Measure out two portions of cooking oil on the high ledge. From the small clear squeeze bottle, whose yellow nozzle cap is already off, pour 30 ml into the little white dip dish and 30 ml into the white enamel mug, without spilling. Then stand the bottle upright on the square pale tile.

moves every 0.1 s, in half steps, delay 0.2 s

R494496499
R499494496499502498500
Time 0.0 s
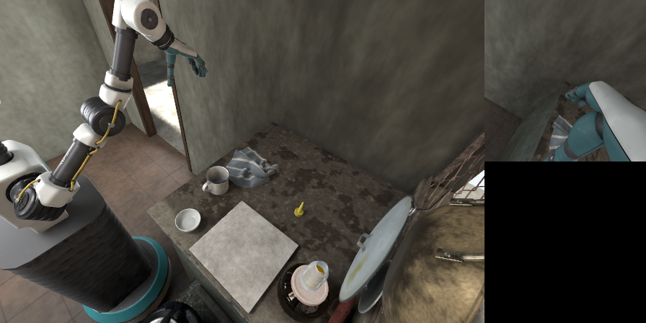C546 R454582429500600500567500574096t515488623i521606624m504606625r487607622l472604602e397596389

R505490487499504496500
R518482469498508489500
R533474449497512481500
R548466432495516475500
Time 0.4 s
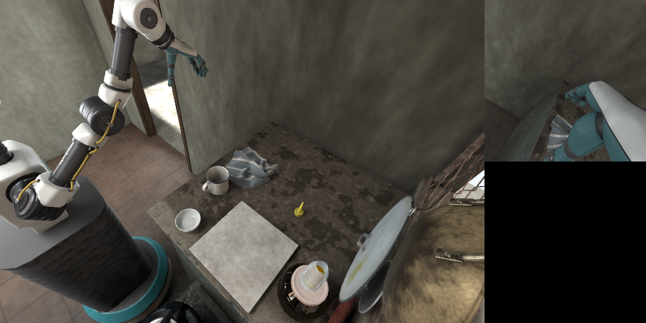C546 R455581428501600500568499573096t515488623i521606624m504606625r487607622l472604602e396595389

R557460420493520471500
R560456414492522470500
R561456411490522468500
R561456411491522465500
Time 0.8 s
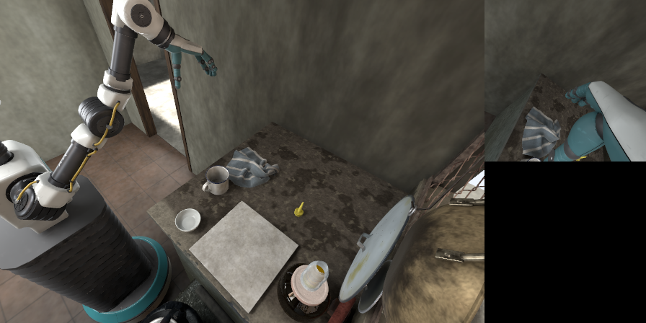C546 R466575414517598495575490565096t515488623i521606624m504606625r487607622l472604602e398594385

R562456410489522466500
R559456409489522466500
R558456408489522466500
R558458408489522466500
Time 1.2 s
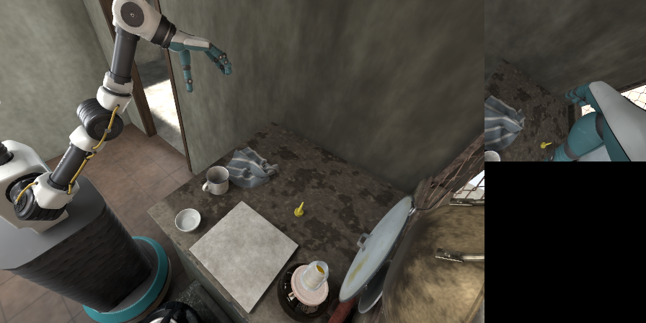C546 R481566395538591484581475554096t515488623i521606624m504606625r487607622l472604602e401592379

R559458409488522467500
R557460409487522466500
R555460410487522466500
R556460407487522466500
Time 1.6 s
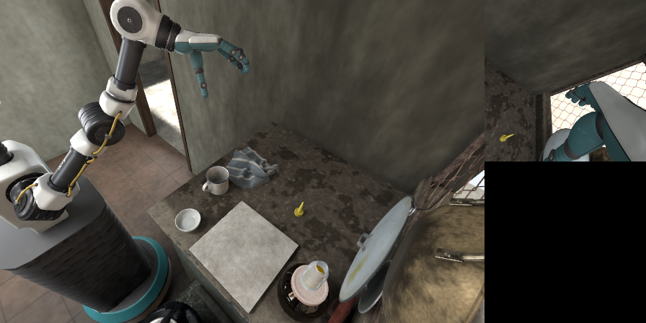C546 R494558376554579471581461544096t515488623i521606624m504606625r487607622l472604602e405592374

R554460405487520466500
R552462402485520464500
R552464402485520464500
R551466403485520464500
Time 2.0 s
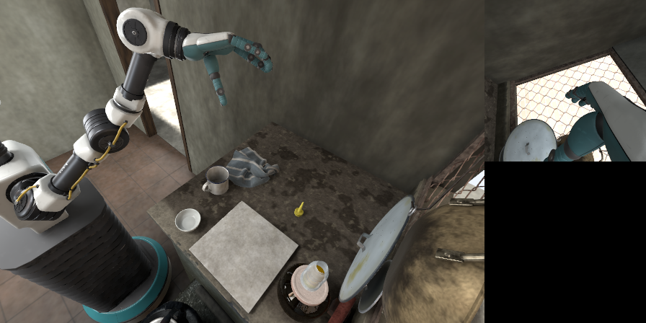C546 R505551358565562456576447537096t515488623i521606624m504606625r487607622l472604602e410595368

R546468404485518464500
R541472410484516465500
R533476417486512468500
R524482436488510475500
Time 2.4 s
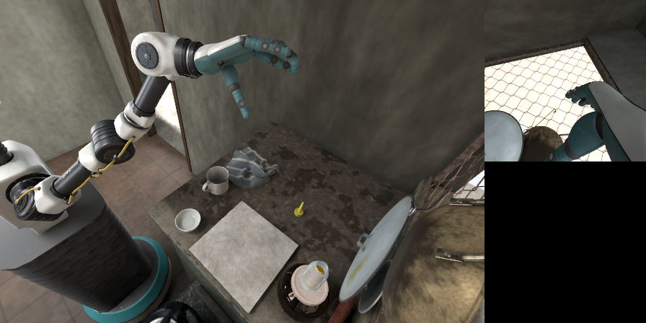C546 R516545339570542443567434534096t515488623i521606624m504606625r487607622l472604602e415599361

R514486457490506482500
R504490478
hold
R493496497501500497500
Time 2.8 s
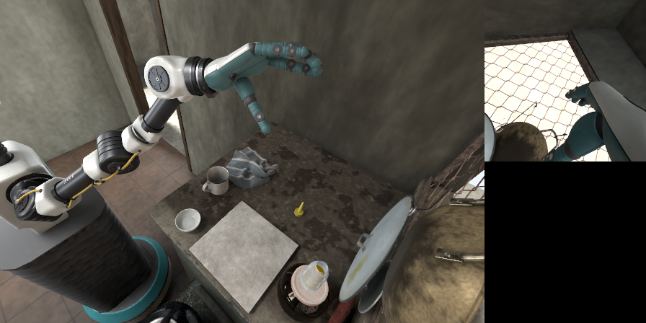C546 R520542329572529437560428536096t515488623i521606624m504606625r487607622l472604602e418601357

hold
R496498501
hold
hold
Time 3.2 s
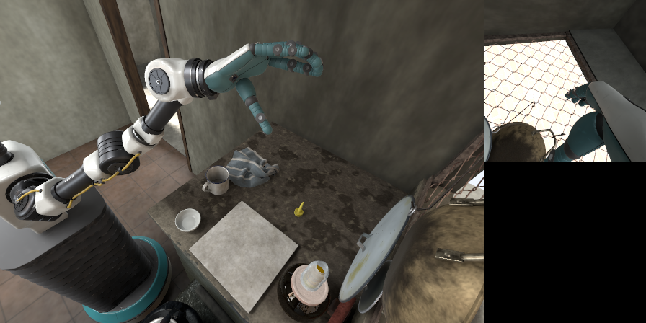C546 R520542329572528437559428535096t515488623i521606624m504606625r487607622l472604602e418602357

hold
R496498501
R498500501
R500500500
hold
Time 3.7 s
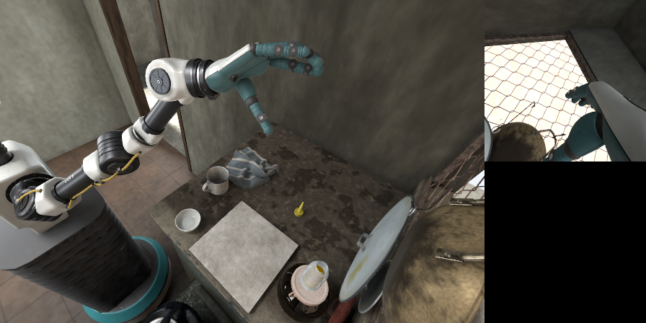C546 R521542329572529437559428535096t515488623i521606624m504606625r487607622l472604602e418602357

hold
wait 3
R493496500
R488494501
hold
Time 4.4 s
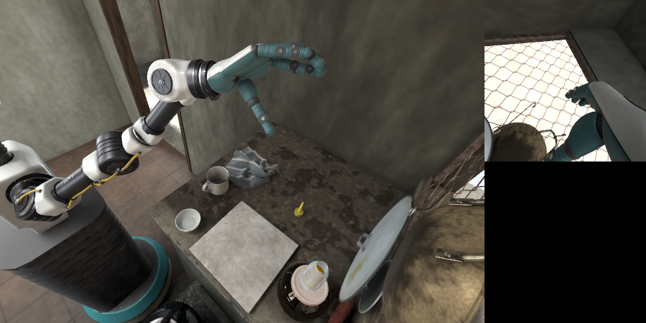C546 R521542329572529437559428535096t515488623i521606624m504606625r487607622l472604602e418601356

hold
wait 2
R493498497
R494498492499502498500
R498498479498504494500
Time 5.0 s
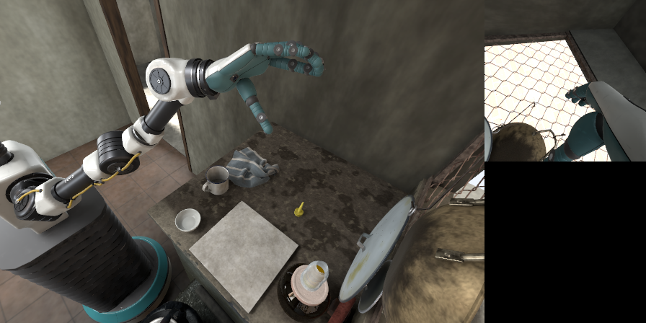C546 R520542329572529437559428535096t515488623i521606624m504606625r487607622l472604602e418602357

R504500466495508489500
R507500449492512484500
R505500436487516480500
R502498428482518473500
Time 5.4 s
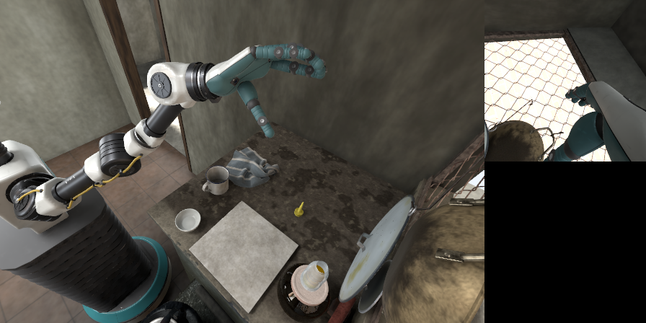C546 R521542325571524434557426535096t515488623i521606624m504606625r487607622l472604602e421605355

R496498426475518471500
R490496427467516469500
R483492435459514472500
R477494448451512473500
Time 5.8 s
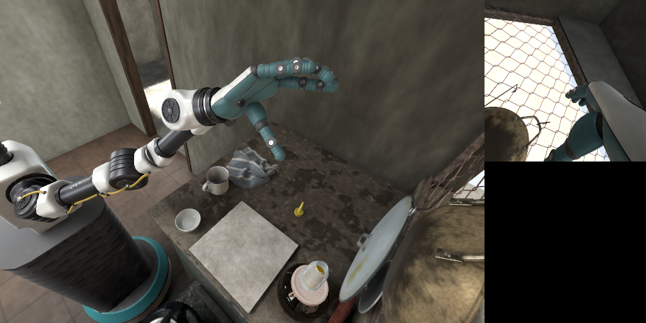C546 R523541311566503425548421539096t515488623i521606624m504606625r487607622l472604602e427616348

R474496465442508479500
R473504485435504486500
R473512503432500495500
R476526518430498504500
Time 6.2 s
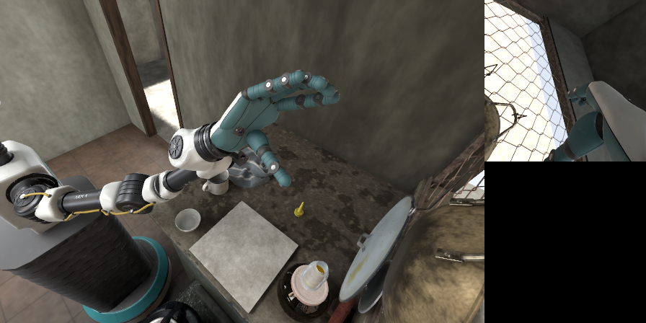C546 R520540302559472424540428557096t515488623i521606624m504606625r487607622l472604602e430626338

R482542524428498515500
R487554528429498524500
R493566526433500533500
R497574521439502539500
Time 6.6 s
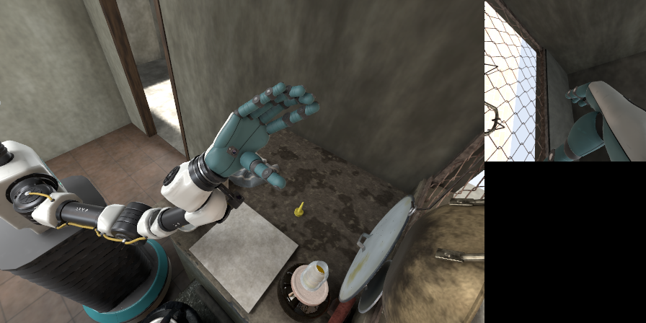C546 R518544305560442444540461583096t515488623i521606624m504606625r487607622l472604602e429639322

R498578511443506541500
R497576502450510541500
R496574493459512540500
R494564487467512537500
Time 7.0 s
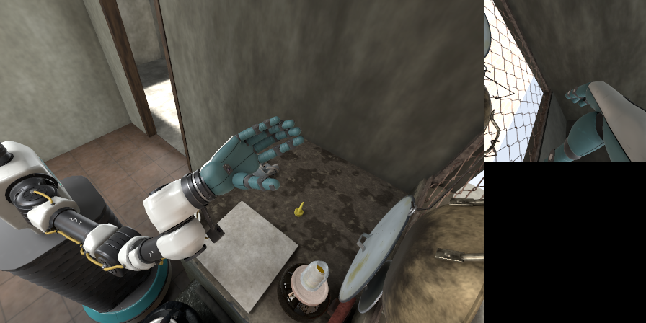C546 R518560309575440471545514588096t515488623i521606624m504606625r487607622l472604602e422643303

R492552484474512530500
R492538484480512523500
R492526488487510516500
R494512494492506510500
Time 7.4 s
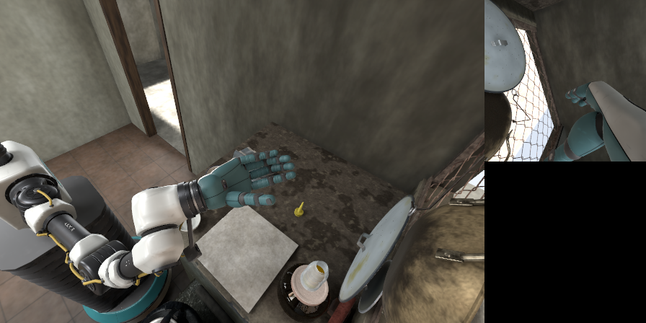C546 R518571307584451476546540579096t515488623i521606624m504606625r487607622l472604602e418642297

hold
hold
hold
hold
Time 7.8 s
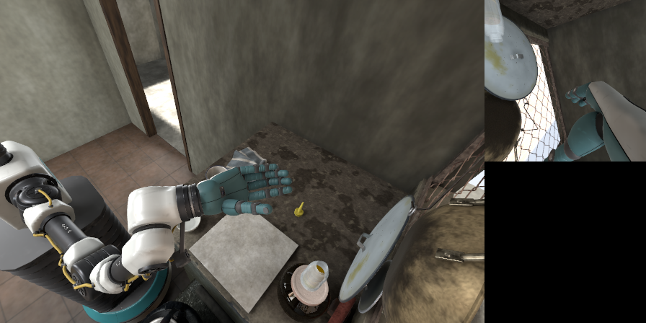C546 R518575305586456474547549574096t515488623i521606624m504606625r487607622l472604602e417642295

hold
R501496504
R502496506
hold
hold
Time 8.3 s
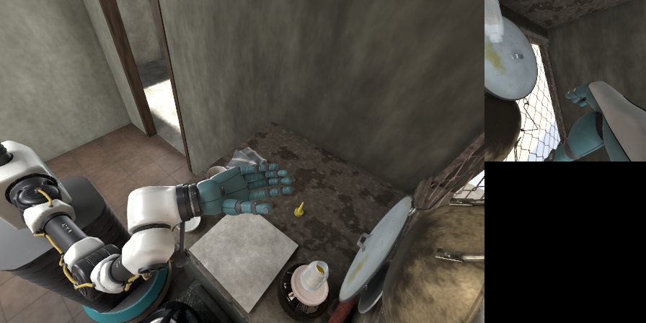C546 R518575305586456474547548574096t515488623i521606624m504606625r487607622l472604602e417642295

hold
hold
hold
R497502502493502500500
R498512501481504503500
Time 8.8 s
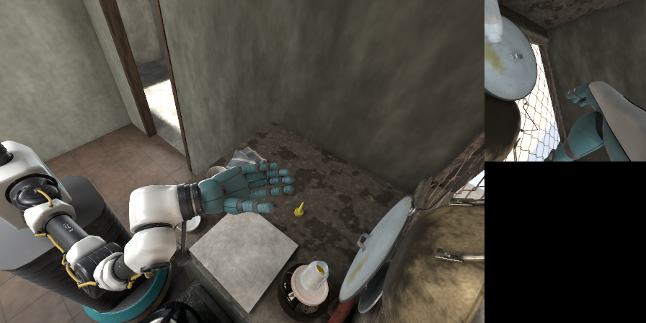C546 R518575306586456474547548574096t515488623i521606624m504606625r487607622l472604602e418642296

R500524500467508508500
R501532497455512511500
R501540494442516515500
R500546493430518518500
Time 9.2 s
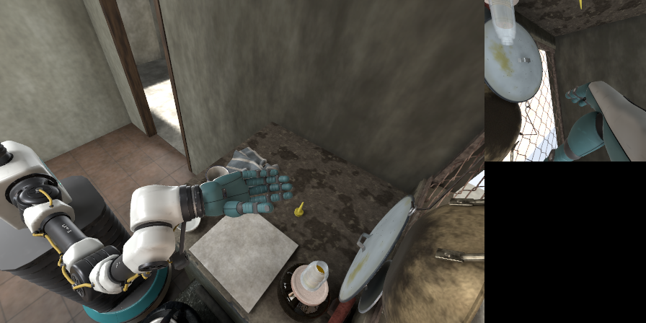C546 R518579305587456478547560565096t515488623i521606624m504606625r487607622l472604602e416642294

R497550492420520520500
R493550490413520525500
R489548488407520526500
R488542489406520529500
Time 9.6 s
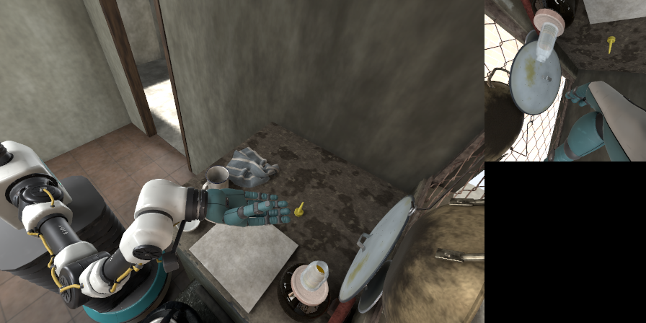C546 R519589304590458490543589515096t515488623i521606624m504606625r487607622l472604602e412638289

R486536490405520530500
R484530494403518532500
R482520498408516531500
R482516502414516529500
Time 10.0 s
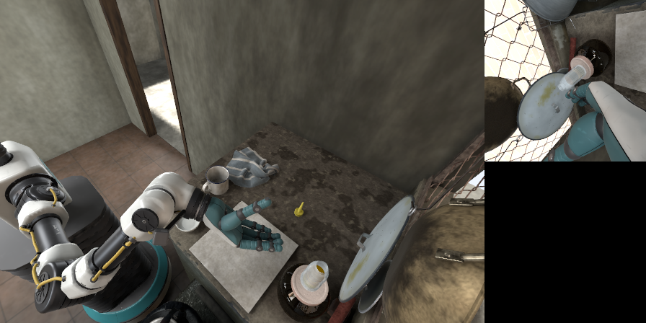C546 R517598302596473500523585453096t515488623i521606624m504606625r487607622l472604602e407629286

R484510506421516526500
R485506510430514525500
R486500512440512521500
R489498512451510516500
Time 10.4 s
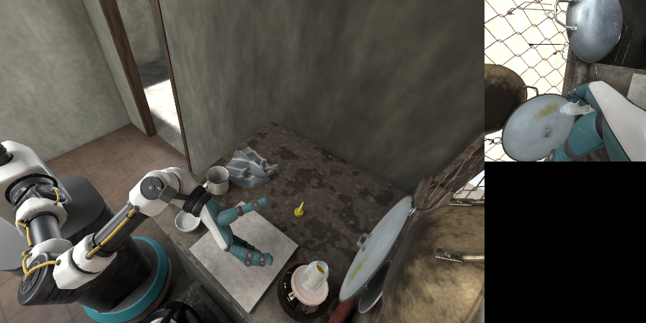C546 R514601302600491499504551414096t515488623i521606624m504606625r487607622l472604602e405622287

R492498510465508512500
R496498508478504507500
R496498505491502504500
hold
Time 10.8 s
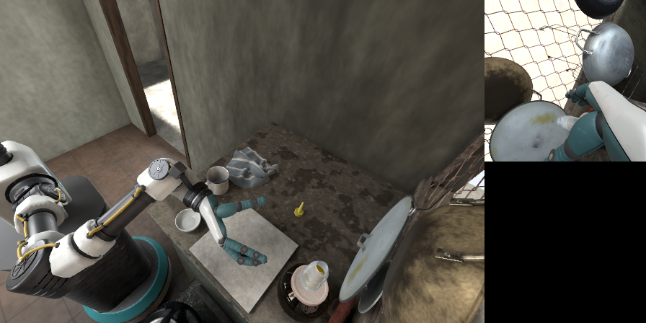C546 R513602303600499495496528404096t515488623i521606624m504606625r487607622l472604602e405617288

hold
R502500499497500502500
R509508496494500506500
R524522489491500511500
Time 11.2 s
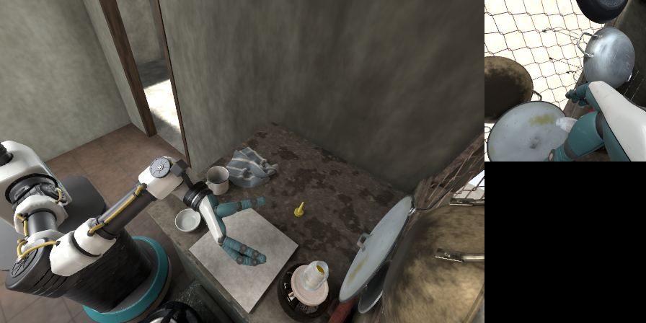C546 R513602303600501495495525403096t515488623i521606624m504606625r487607622l472604602e405616289

R535534481486500519500
R546548472481500522500
R549554465478498525500
R546558462480496523500
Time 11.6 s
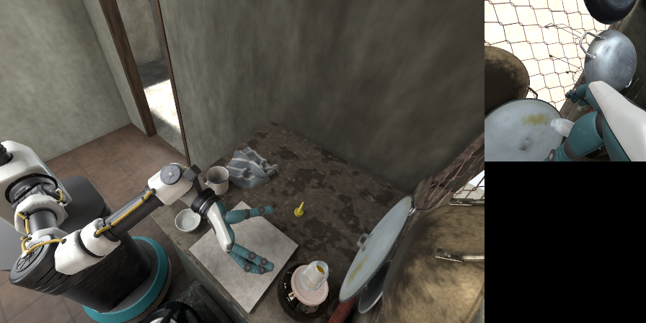C546 R519609300599511494493515401096t515488623i521606624m504606625r487607622l472604602e407616291

R540550463480496521500
R529536471486498514500
R515520480490498507500
R504506492
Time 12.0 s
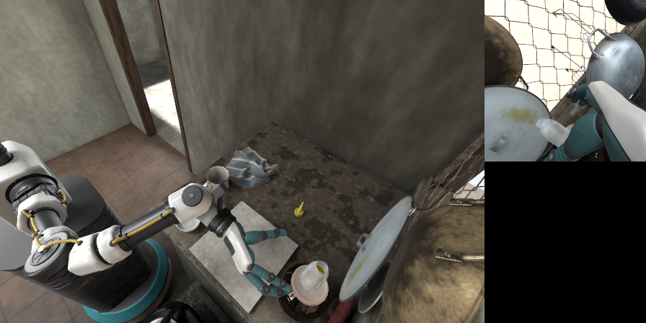C546 R528620292597523494494502400096t515488623i521606624m504606625r487607622l472604602e410618293

hold
R496496501500500500500
hold
hold
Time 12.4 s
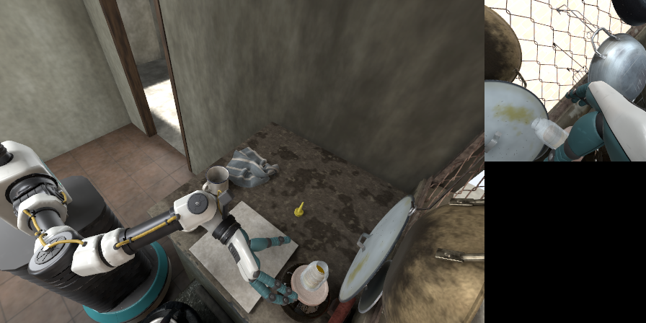C546 R529621291597524495495500400096t515488623i521606624m504606625r487607622l472604602e410619293

hold
hold
hold
R496498501
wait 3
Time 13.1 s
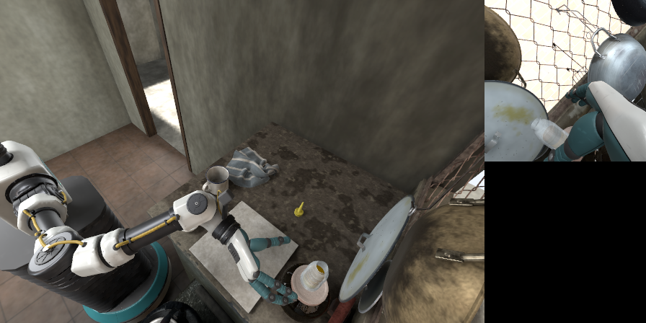C546 R529621291597524495494500400096t515488623i521606624m504606625r487607622l472604602e410619293

R507504500t500505501i500495501m500495500r500495500l500497502
R521512498
R534520497t500505501i500493501m500495500r500495500l500497502
R541524496t500506500i500494500m500495500r500495500l500496502
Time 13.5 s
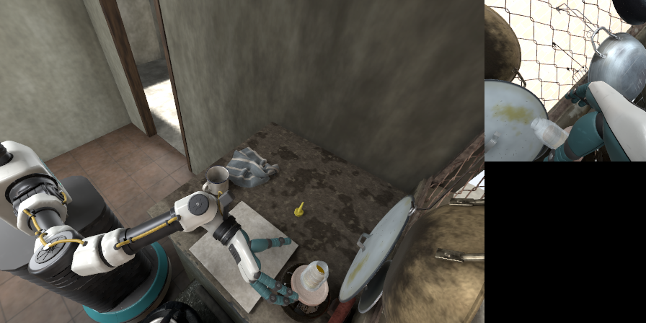C546 R531622291597524495495500400095t515492624i521601625m504603625r488603622l472602604e411617295

R544524497t500506500i500495500m500495500r500495500
R542522498t500505500i500496500m500495500r500495500l500497501
R538518499t500505500i500495500m500495500r500495500
R532514500t500506500m500495500r500495500
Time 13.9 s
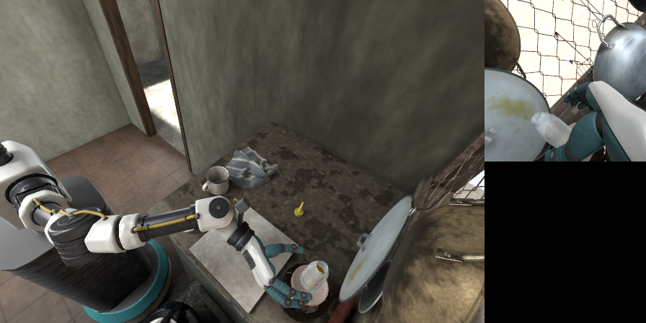C546 R540628290597524495495500400082t515499624i521594625m504597625r488597622l472598606e417613308

R524508500498500501500t500506500i500496500m500495500r500495500l501491504
R514504500t500505500i500495500m500495500r500495500l501485504
R506500501t500505500m500495500r500495500l500488503
Rt500505500i500496500m500495500r500495500
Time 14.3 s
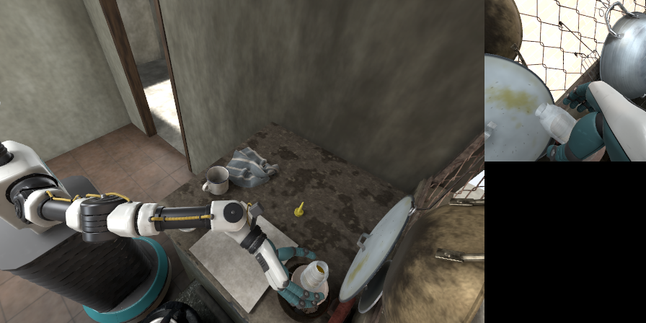C546 R547630290597524495494500400069t515505624i521589625m504590625r488590622l473589609e422616318

Rt500505500i500495500m500495500r500495500l500497499
Rt500504500m500495500r500495500l500497500
Rt500504500i500495500m500495500r500495500l500496500
Rt500504500i500495500m500495500r500495500l500495500
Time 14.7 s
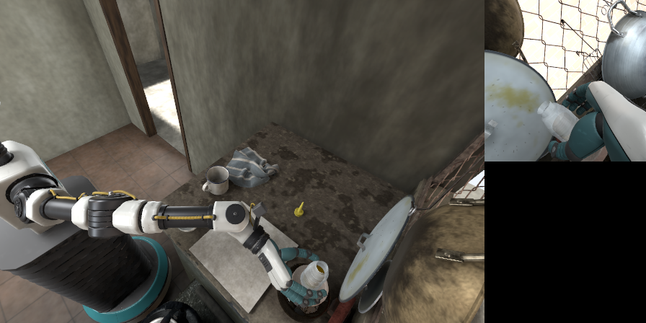C546 R547630290597524495495499400057t515511624i521583625m504584625r488584622l473581609e423616319

Rt500504500i500495500m500495500r500495500
Rt500504500i500495500m500495500r500495500l500496500
Rt500504500i500495500m500495500r500495500l500495500
Rt500504500i500495500m500495500r500495500l500495500
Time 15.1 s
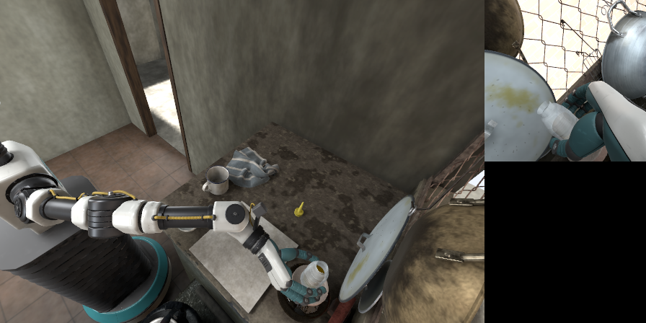C546 R547630290597525495495499400047t515515624i521577626m504578625r488578622l472576609e423616319

Rt500504500i500495500m500495500r500495500l500495500
Rt500499500i500495500m500495500r500499500l500495500
Rt500501500i500499500m500499500l500498500
Rt500508499i500498499r500499500
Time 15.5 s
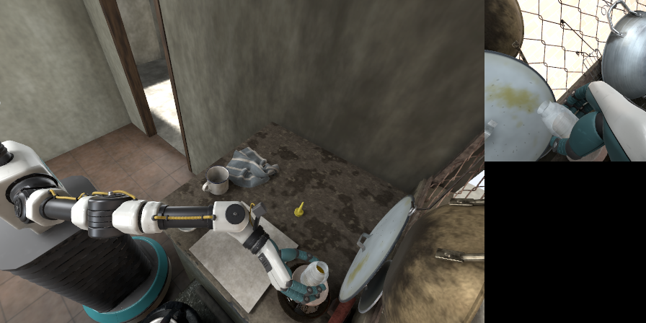C546 R547630290597525494494499400041t515516625i521571626m504573626r488573622l472569609e423616319

Rt501515498i500496499m500499499r500498500
Rt501517497i500493498m500497498
Rt500514498m500496499r500497499
Rt500514498i500491499m500494499l500499500
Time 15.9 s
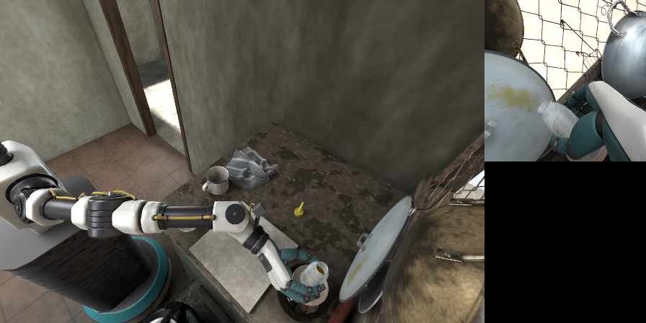C546 R547630290597525495494499400039t516519624i521572625m504574625r488574622l472569609e423616319

Ri500491499
R490496499m500495499
R488496501
hold
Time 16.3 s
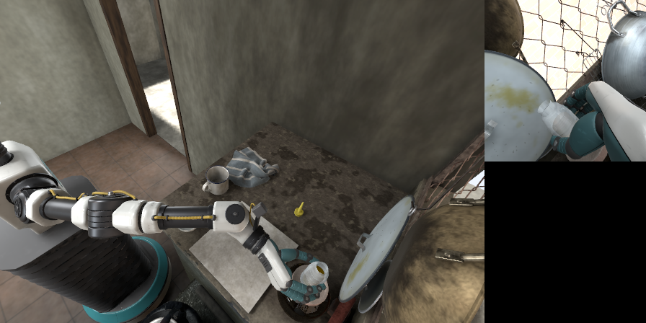C546 R547630290597525495494499400038t516519624i521571626m504573625r488573621l472568609e423616319

hold
hold
R491492501
R489486502
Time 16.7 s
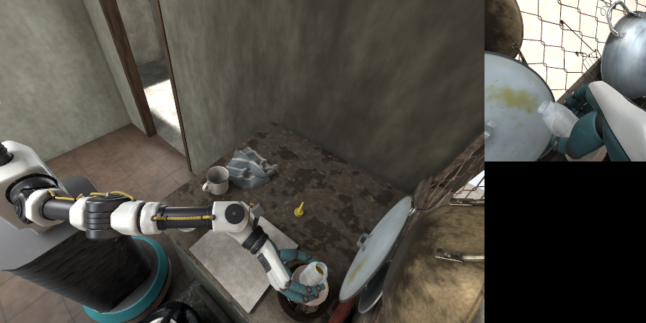C546 R547630289597525494494499400038t516519624i521571626m504573625r488573621l472568609e423616318

R482478505503502501500
R473472511504504502500
R459470525509508503500
R446472539514514507500
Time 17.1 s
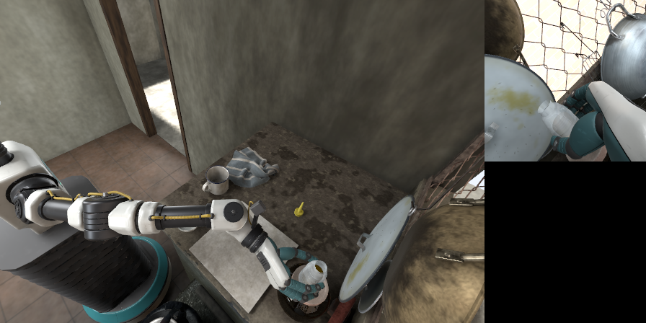C546 R545628290597525494493501400038t515519624i521571626m504573625r487573621l472568609e421613317

R435480554521520513500
R427488564526524517500
R422498570528524517500
R420504571528524517500
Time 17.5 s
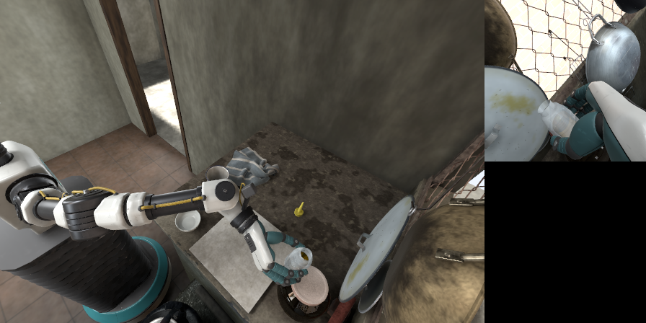C546 R534624299593533486481512402038t515519624i521571626m504573625r487573621l472568609e417606316

R414510570527524518500
R412514569528524520500
R405518571528524520500
R405520571528524520500
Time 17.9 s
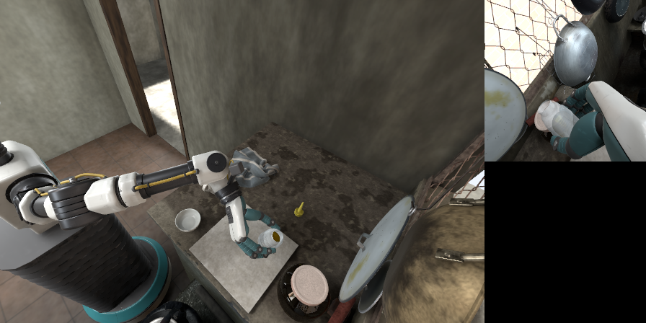C546 R518627312586546479464526410038t515519624i521571626m504573625r487573621l472568609e413599318

R404524569528524520500
R405524566528524520500
R407526565526524521500
R405526566527522523500
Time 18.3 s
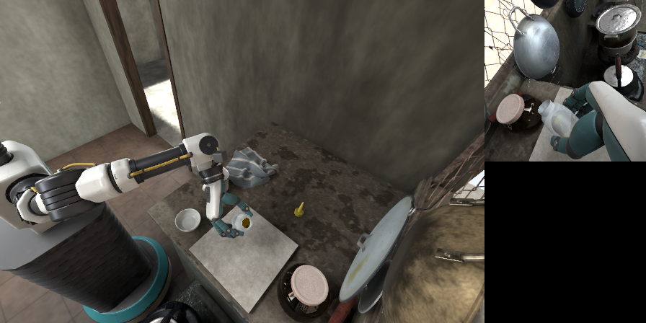C546 R503631323577559476449534421038t515519624i521571626m504573625r487573621l472568609e410595319

R407530565527522523500
R405532564527522523500
R410534563525524522500
R410538563526524524500
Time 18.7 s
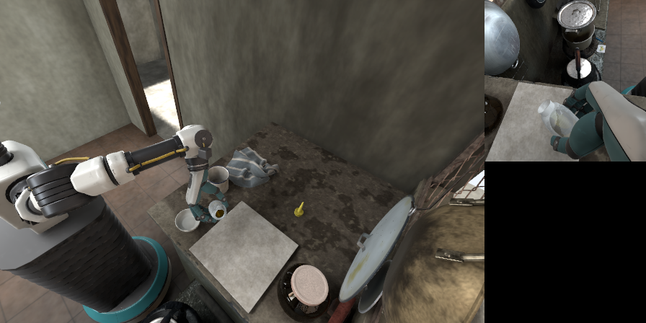C546 R482639336563574477432538438038t515519624i521571626m504573625r487573621l472568609e408592320

R415544564526524524500
R420548561526524524500
R431548556522522522500
R443544548518520519500
